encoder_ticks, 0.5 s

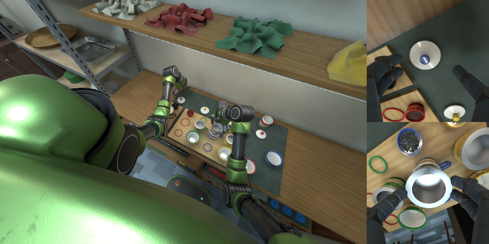R joints -25 15 113 25 -95 149, 498 26 984, 0 0 -100, -41 -91 1, 64, tips 0 -40 145, 12 41 147, -12 41 147. L joints 20 31 77 30 -80 132, 675 375 922, 0 0 -100, 86 -51 0, 76, tips 0 47 145, 12 -46 147, -12 -46 147. Torso joints 640. Base. Camera 94 34 1630, 45 25 -86, 49 -87 0
1761,2218,3330,2327,970,3744,64,0,-40,145,12,41,147,-12,41,147,2271,2400,2919,2390,1134,3552,76,0,47,145,12,-46,147,-12,-46,147,640,0,0,2048

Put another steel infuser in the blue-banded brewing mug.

1762,2208,3318,2332,990,3737,49,0,-36,145,12,38,147,-12,38,146,2271,2386,2903,2393,1160,3537,51,0,34,145,12,-34,147,-12,-33,147,640,0,0,2048
